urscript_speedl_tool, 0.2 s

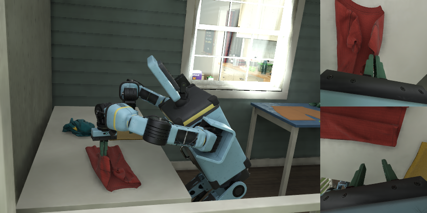R -136 572 1597, 0 100 -1, -63 1 77, 43. L -222 589 1298, 0 100 0, -92 -1 -38, 4. Base. Camera 1514, 2 26 97, 100 -8 0

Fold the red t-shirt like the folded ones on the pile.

speedl(in_tool([0.000, 0.000, 0.000, 0.00, 0.00, 0.00]), a=5) # right
rq_move(154) # right
speedl(in_tool([0.003, 0.099, -0.007, -0.10, -0.01, 0.00]), a=5) # left
rq_move(243) # left
set_base([0.000, 0.000, 0.00])
